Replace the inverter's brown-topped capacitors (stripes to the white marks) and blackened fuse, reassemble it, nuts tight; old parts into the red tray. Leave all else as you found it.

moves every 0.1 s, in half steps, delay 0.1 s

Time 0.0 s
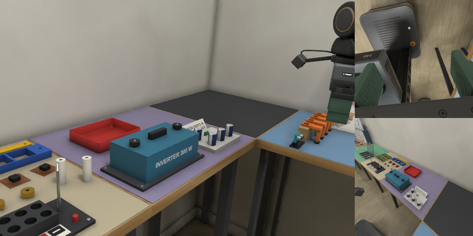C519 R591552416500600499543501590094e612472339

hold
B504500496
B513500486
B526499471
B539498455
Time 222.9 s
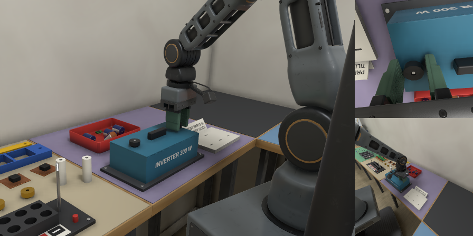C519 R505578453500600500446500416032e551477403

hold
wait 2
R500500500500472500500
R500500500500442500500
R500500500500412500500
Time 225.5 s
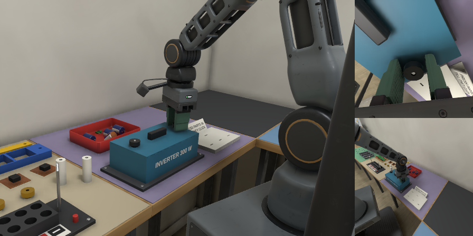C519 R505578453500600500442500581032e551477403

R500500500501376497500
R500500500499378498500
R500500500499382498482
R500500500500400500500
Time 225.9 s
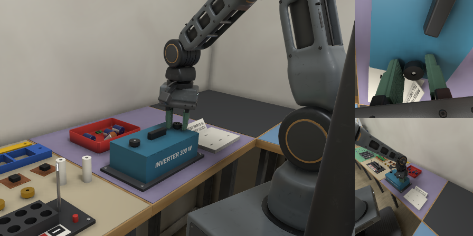C519 R505578453501600500401501517032e551477403

R500498500500430500500
R500500500500484500500
R500500500500540500500
R500500500501584502500
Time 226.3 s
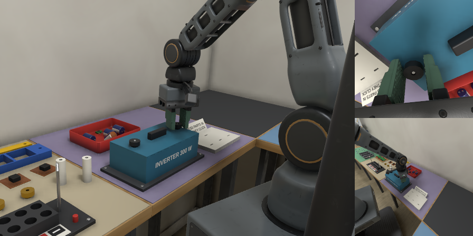C519 R505578453500600500409500459024e551477403

R500500500501610502500
R500500500501622502500
R500500500501622502500
R500500500501622502500
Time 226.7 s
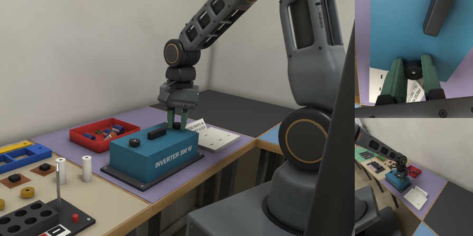C519 R505578453501600500404500529023e551476403

R500500500501622502500
R498500501501624502500
R498500501501622502500
R498500501501624502500
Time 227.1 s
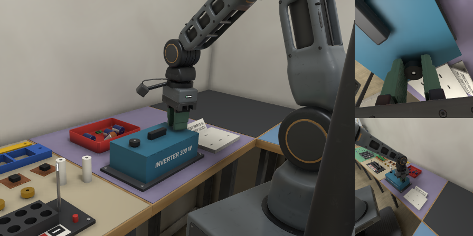C519 R505578453501600499462501592023e550477403

R498500501503622501500
R498500501503624501500
R498500501503622501500
R498500501503624501500
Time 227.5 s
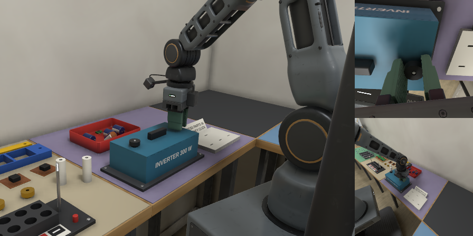C519 R505578453501600499548500588023e550477403

R498500501503624501500
R498500501503622501500
R498500501501622502500
R498500501501624502500
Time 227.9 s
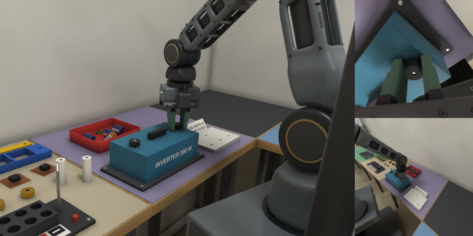C519 R505578453500600500598500518023e551477403

R498500501501624502500
R500500500501624502500
R500500500503622501500
R500500500503624501500
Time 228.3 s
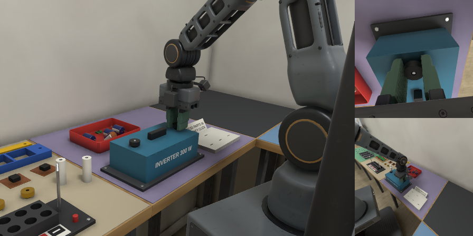C519 R505578453500600499583499444023e550477403

R500500500503622501500
R500500500503624501500
R500500500503620501510
R500500500503602501509
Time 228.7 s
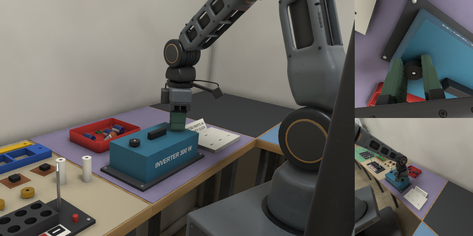C519 R505578453500600499497499400023e550477403

R500500500503576501500
R500500500503542501500
R500500500500514500500
R500500500500502500500
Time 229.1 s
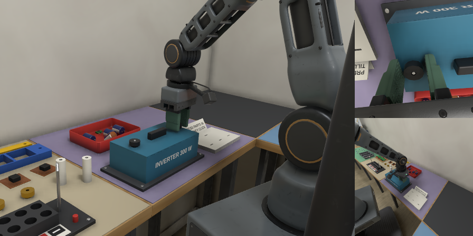C519 R505578453500600500445500416032e551477403

hold
hold
hold
R500500500500472500500
R500500500500442500500
